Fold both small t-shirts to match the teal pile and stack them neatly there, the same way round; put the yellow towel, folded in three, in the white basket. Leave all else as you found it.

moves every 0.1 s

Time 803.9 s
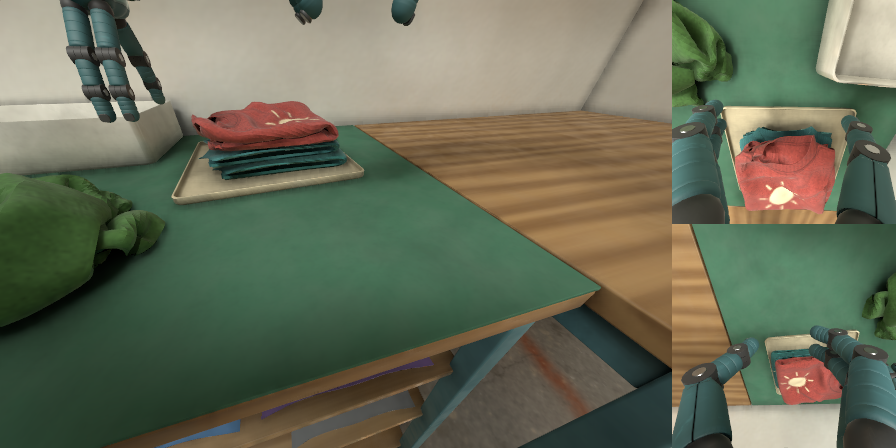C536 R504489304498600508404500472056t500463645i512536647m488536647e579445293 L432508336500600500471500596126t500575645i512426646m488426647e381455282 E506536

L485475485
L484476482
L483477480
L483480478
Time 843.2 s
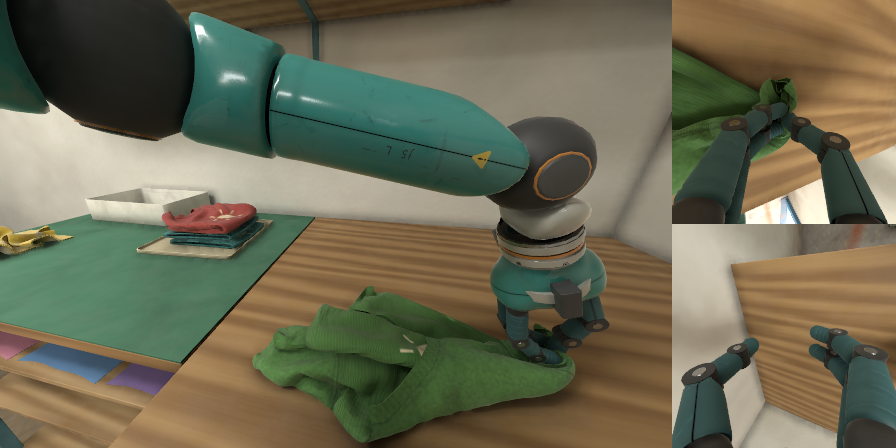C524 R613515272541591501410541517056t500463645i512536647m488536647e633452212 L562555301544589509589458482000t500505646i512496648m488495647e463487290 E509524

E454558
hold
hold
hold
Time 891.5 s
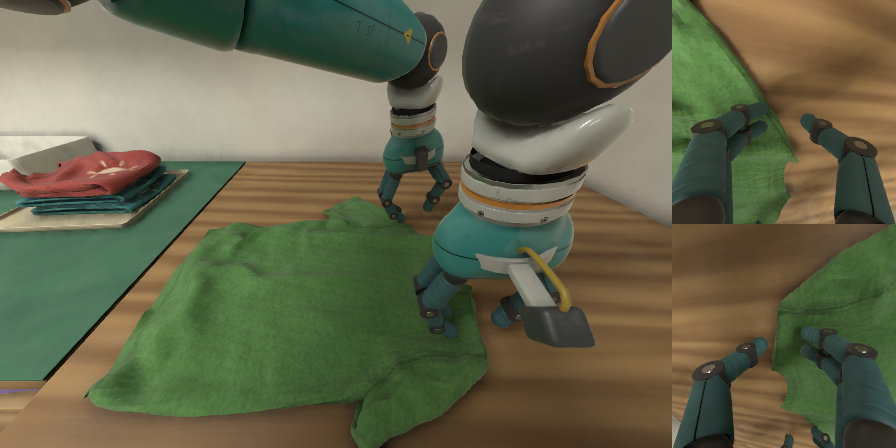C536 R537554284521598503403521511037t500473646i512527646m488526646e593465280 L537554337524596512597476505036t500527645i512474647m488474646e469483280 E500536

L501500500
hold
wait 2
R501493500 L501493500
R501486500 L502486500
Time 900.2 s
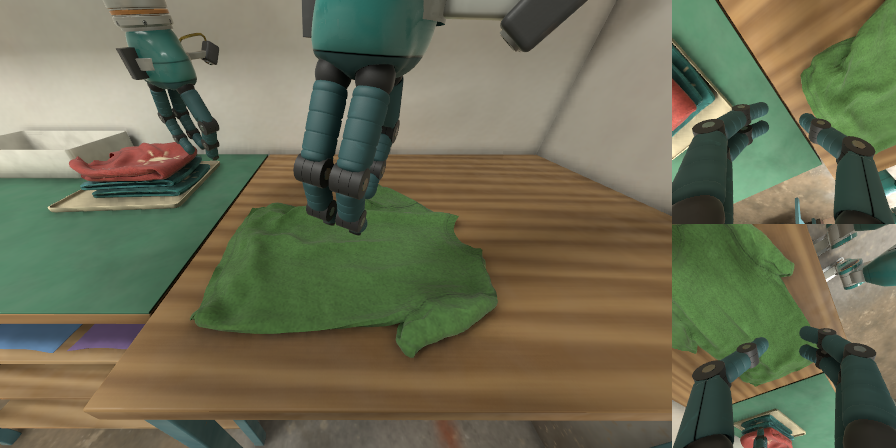C536 R503522291494600506455503411034t500474645i512525646m488525646e581447282 L446527344503599514579506439034t500526646i512475647m488475646e399465275 E500536

R463513496500496504500e472512509 L513510507501512503500
R462513496500497504500e471512507 L513509508501513503500
R463514496500497504500e471513506 L513510507501513503500
R463516496500497504500e471515506 L512512506501512503500
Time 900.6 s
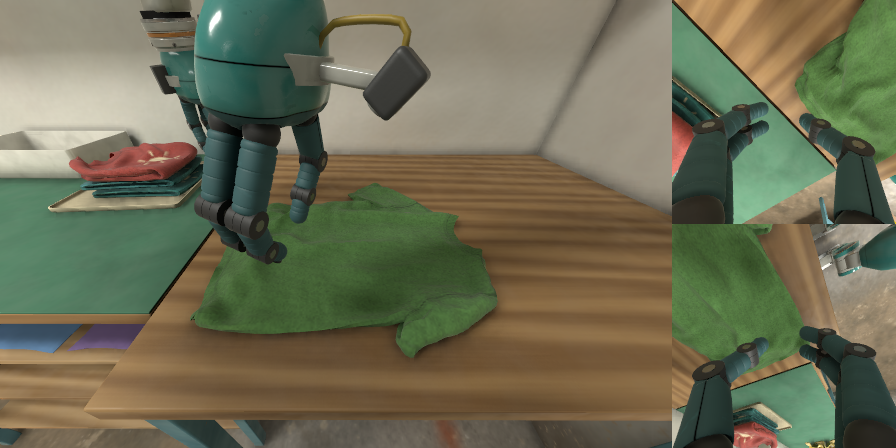C536 R487528289488599505459500409034t500474645i512525646m488525646e568452285 L452532347501599515566510426034t500526646i512475647m488475646e405468278 E500536

R463517496500497504500e471516504 L512512507501512503500
R463518496500496504500e471516502 L512511508501513502500
R464517497500496504500 L512511507502512502500
R467516497500497504500 L510512504501511503500
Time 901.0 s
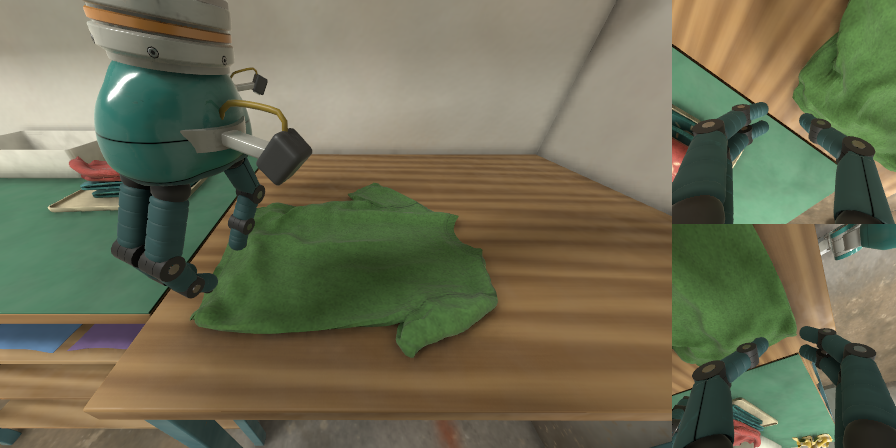C536 R471536287483598504464498407034t500474645i512525646m488525646e555459286 L457537350501599517551514415034t500526646i512475647m488475646e411470280 E500536

R472514497500498503500 L509510504501509502500
R479510498500498503500 L507506504501507501500
R486507498 L504505502500505501500
R493504499 L502503501
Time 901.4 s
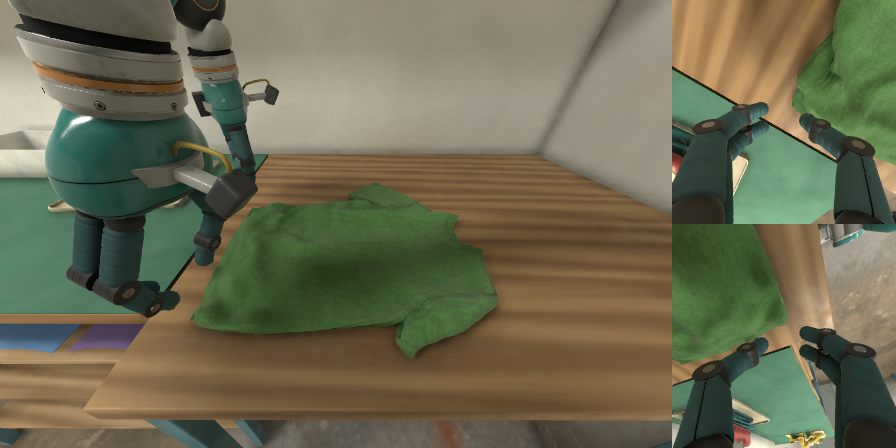C536 R463540286480598503466496406034t500474645i512525646m488525646e547464286 L459540351500599517543515411034t500526646i512475647m488475646e414472282 E500536

hold
R500500500
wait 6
R500498500 L500498501501500500500
R500497500e501499505 L500497501e494499503
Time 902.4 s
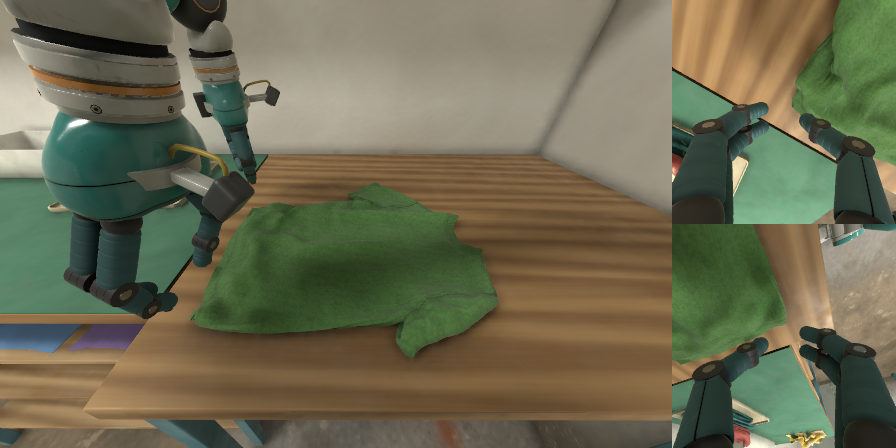C536 R463540286479598504466496406034t500474645i512525646m488525646e547464286 L459540351500598517543516411034t500526646i512475647m488475646e414472282 E500536

Re501502510 L500497500e490501507
R501500500500500500500e502508514 Le487507509
R500497502e502509515 Le486508510
Re501511515 Le488510510
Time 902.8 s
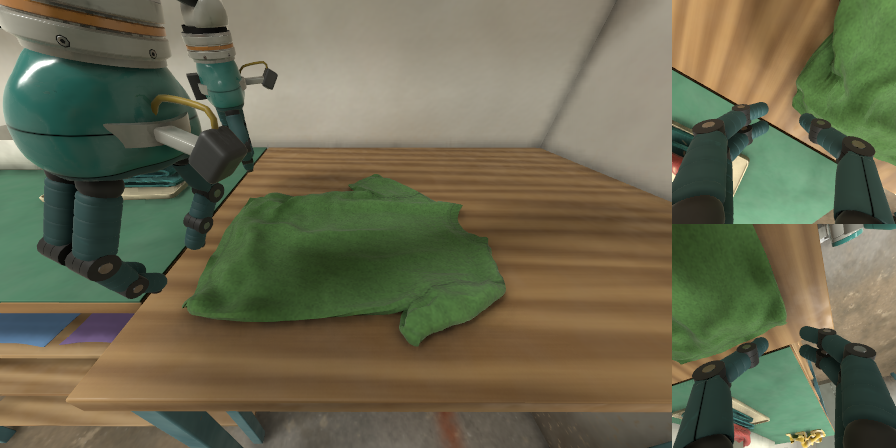C536 R463532287479598503466496406034t500474645i512525646m488525646e548460291 L459533351500598518543516411034t500526646i512475647m488475646e409467285 E500536

R500499500e501514514 L500498500e489512510
Re501513512 Le491512509
R500500500e500512510 L500499500e493512507
Re500510508 L500500500e495511506
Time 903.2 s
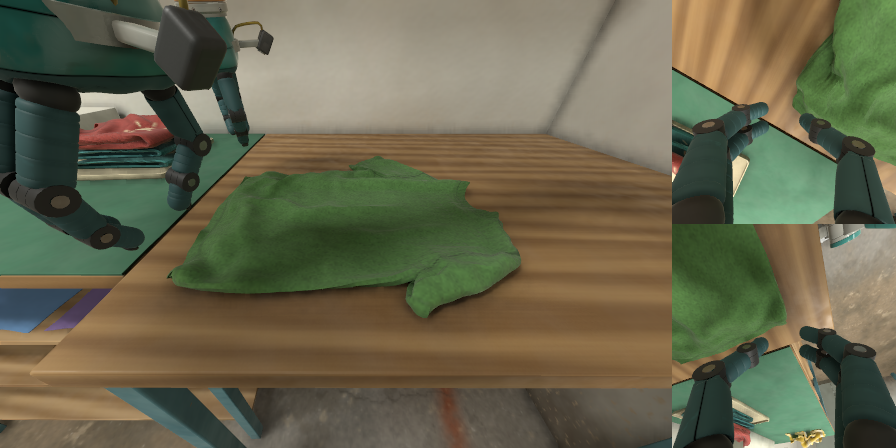C536 R463521288479598504466496406034t500474645i512525646m488525646e548455297 L459522352500598518543516411034t500526646i512475647m488475646e405462290 E500536

R500500500e499508506 Le497508504
R500501500e499506503 L500501500
hold
R500501500 L500501500499500500500
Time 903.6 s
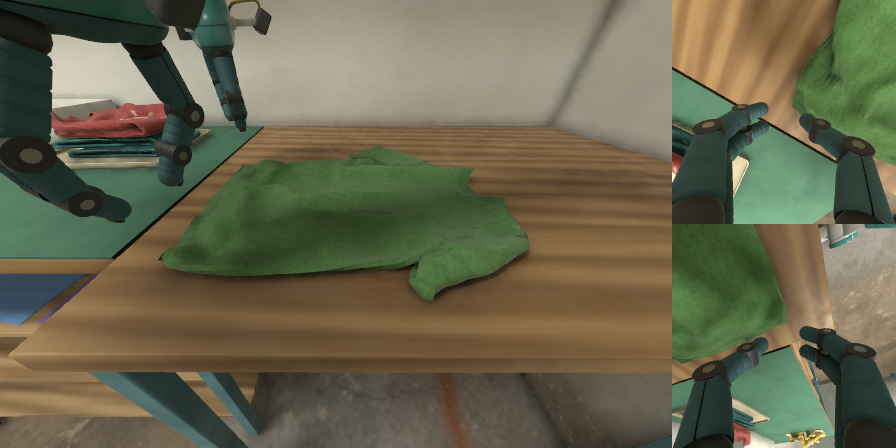C536 R463517288479598504466497406034t500474645i512525646m488525646e548453300 L459517353500598518543516411034t500526646i512475647m488475646e404460291 E500536

hold
hold
hold
R499503499500499499500t500499500i500501500m500501500 L501504500498502500500t500501500i500499500m500499500
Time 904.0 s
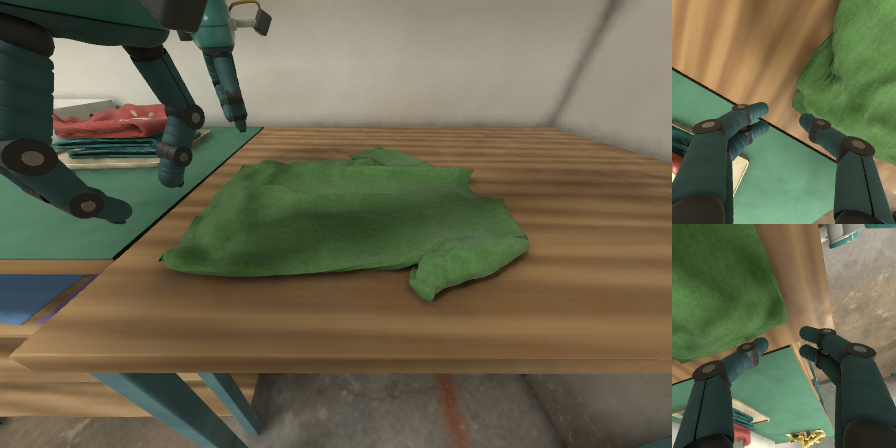C536 R463517288479598504466496406034t500474645i512525646m488525646e548453299 L459517353500598517543516411034t500526646i512475647m488475646e404460291 E500536

R499506499501498499500 L502507500496503500500
R499510499502497498500 L504510501494505500500
R499513498503495497500 L505513501492506500500
R499516498504494497500 L505516501490508499500
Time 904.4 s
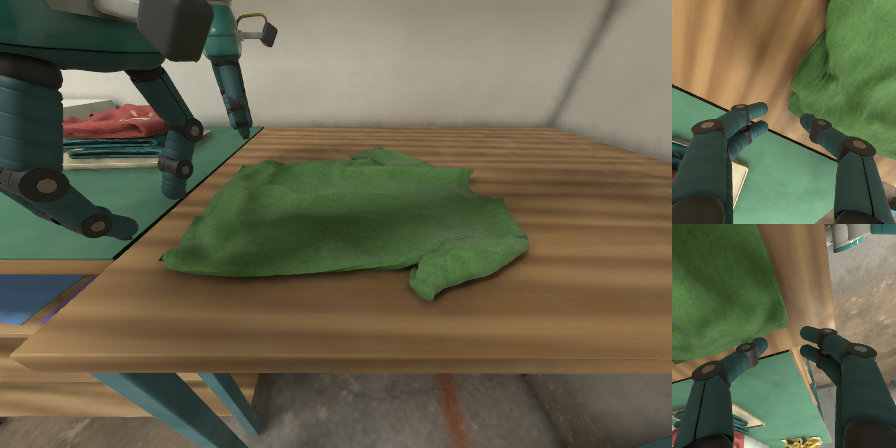C536 R462521288482598506471500404036t500473645i512526646m488526646e545454299 L461521353501600509536508407036t500527646i512474647m488475646e408462293 E500536

R499518497504494496500 L504518501489509499500
R499519497504494496500 L503519502489509500500
R499519498504494496500 L503520502489509500500
R499519499503495497500 L502520501492507499500
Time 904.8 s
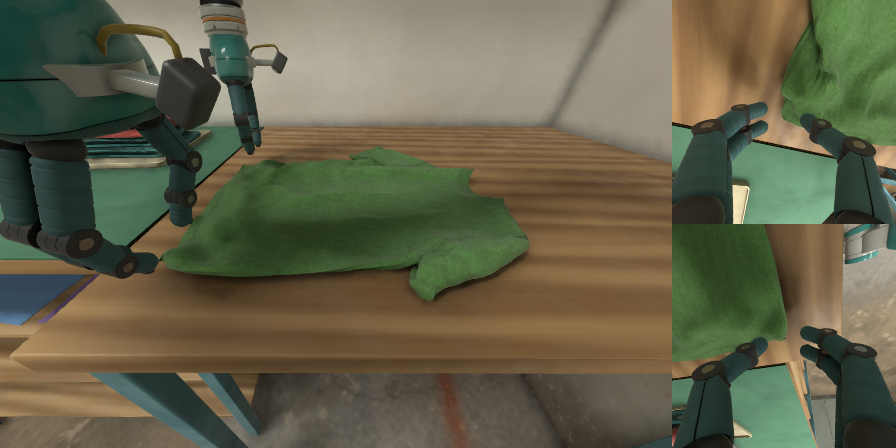C536 R462529287487599510479507402036t500473645i512526646m488526646e541457298 L462529353502600492524492403036t500527646i512474647m488474646e418466297 E500536

R500519500502497499500 L501519500495504499500
R500517500 L499517500
R500515500 L500514500
R500511500 L500511500
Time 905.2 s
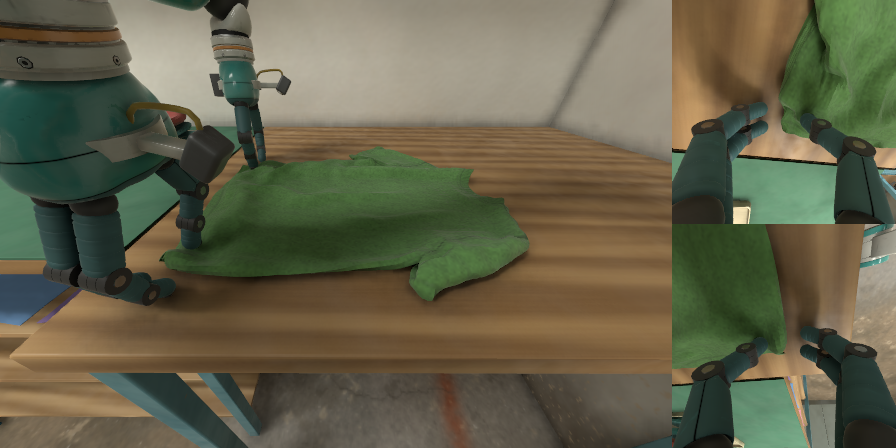C536 R462536287488599512482509402036t500473645i512526646m488526646e539461298 L462536353503599487520487403036t500527646i512474647m488474646e421470297 E500536

R500508499 L500508500
R500507501 L500506500
Ri500503502 Lm500499501
Ri500504503
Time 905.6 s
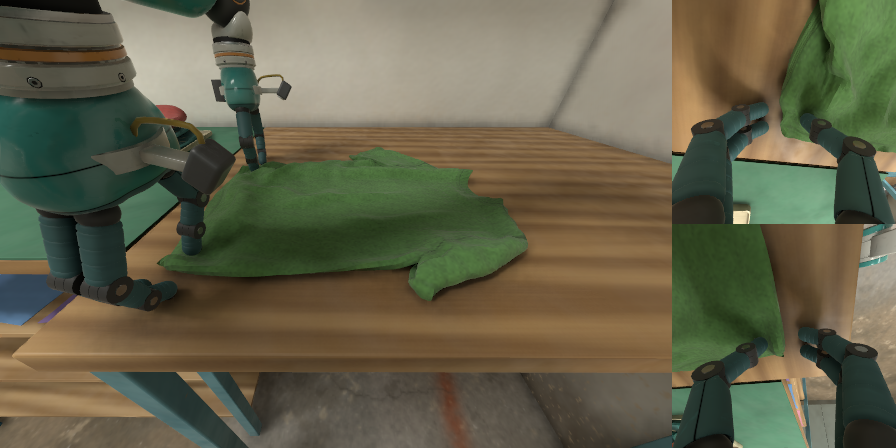C536 R462537287488599511482508402035t500473645i512523644m488526646e539462298 L462537354502599488520488403035t500527646i512475646m488475646e421471297 E500536

Ri500505504 Li500498501m500498501
Rt500502500m500499500 Lt500498500i500499501m500499501
R501506503t500505500i500500503m500496500 L500505498t500495500i500503501m500503501
R501506505502500499500i500499502 L500505497497500500500t500495500
R501506506503500499500t500505500i500498502m500496500 L501505496496500500500t500495500i500504501m500504501
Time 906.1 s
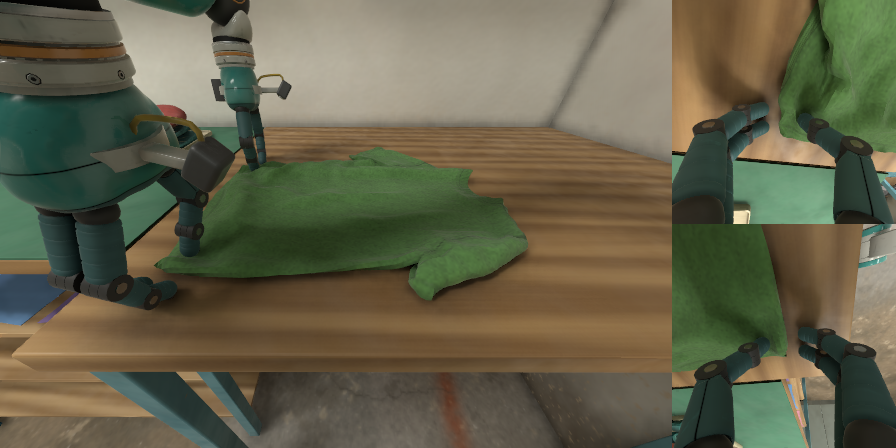C536 R462537287488599511482508402030t500477645i512523645m488523646e539462298 L462537353502599488520488403030t500523646i512477646m488477646e421471298 E500536

R501507507504501500500t500505500m500496500 L501505495496500499500t500495500i500504501m500504501
R502507507504501500500t500505500m500496500 L501506495496500499500t500495500i500504501m500504501
R502507508505500499500t500505500i500498502m500496500 L500506496495500499500t500495500i500504500m500505500
R502507508505500499500t500505500m500496500e496496499 L500506496495500500500t500495500i500505500m500505500
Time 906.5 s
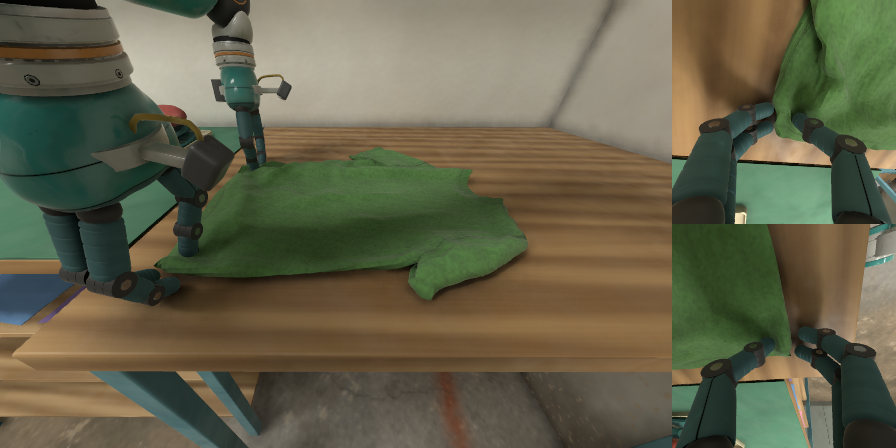C536 R462537288489598514482512402022t500482645i512523645m488519646e538461298 L463537352503599484520484403019t500518646i512481646m488482646e422471298 E500536

R502507508506500499500t500505500i500503502m500496500 L501505495495500500500t500495500i500504500m500505500
R502508508506501499500t500505500m500496500 L501505495t500495500i500504501
R502508508506501499500t500505500m500496500 L500504496t500495500i500503501m500503501
R502508508t500505500i500503502m500496500 L500503496t500495500i500503501m500503501
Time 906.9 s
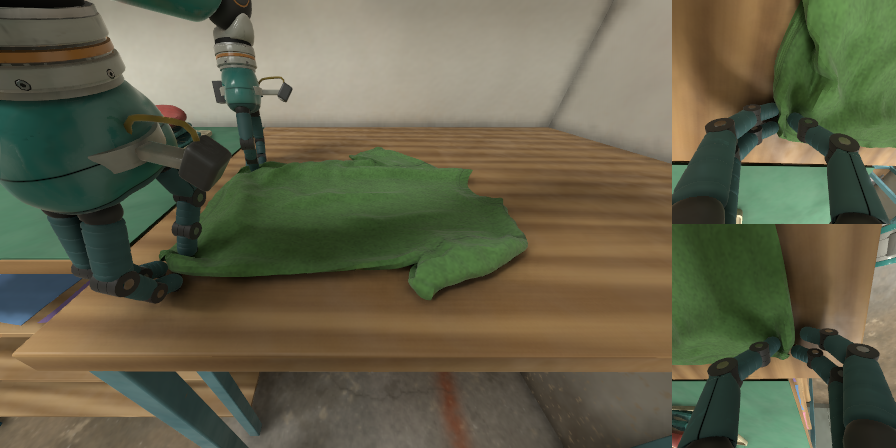C536 R462536289490598519482517403015t500488646i512526644m488515646e537459298 L463537350504598481520480404008t500512646i512487646m488487646e423472298 E500536

R503508508t500505500i500503502m500496500 L500503497t500495500i500503501m500504501
Rt500505500i500503502m500496500 L500503498t500495500i500504501m500504501
Rt500505500i500503502m500496500 Lt500494499i500504500m500505500
Rt500505500i500503502m500496500 Lt500494499i500505500m500506500
